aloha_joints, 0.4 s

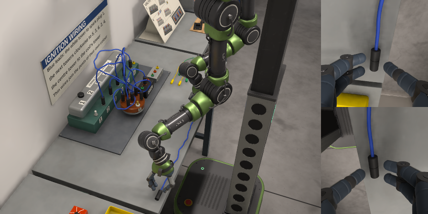R joints -53 -15 94 24 -108 57, 182 -50 39, 5 -17 -98, 100 2 5, 28, tips 0 -23 145, 12 22 146, -12 22 146. L joints 58 -12 91 -35 -94 -51, 176 503 39, 5 17 -98, -100 0 -5, 27, tips 0 23 146, 12 -22 147, -12 -22 146. Torso joints 824. Base. Camera -203 1419 1420, 28 -68 -68, -93 -38 0
[1.004, -0.209, 1.594, -0.618, -1.636, -0.894, 0.22, 0.000, 0.023, 0.146, 0.012, -0.022, 0.147, -0.012, -0.022, 0.146, -0.919, -0.270, 1.644, 0.425, -1.892, 0.998, 0.22, 0.000, -0.023, 0.145, 0.012, 0.022, 0.146, -0.012, 0.022, 0.146, 0.824, 0.000, 0.000, 0.000]

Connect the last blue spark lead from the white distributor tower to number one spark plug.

[0.993, -0.187, 1.480, -0.620, -1.566, -0.830, 0.22, 0.000, 0.023, 0.146, 0.012, -0.022, 0.146, -0.012, -0.022, 0.146, -0.922, -0.233, 1.519, 0.418, -1.818, 0.961, 0.22, 0.000, -0.023, 0.145, 0.012, 0.022, 0.146, -0.012, 0.022, 0.146, 0.824, 0.000, 0.000, 0.000]
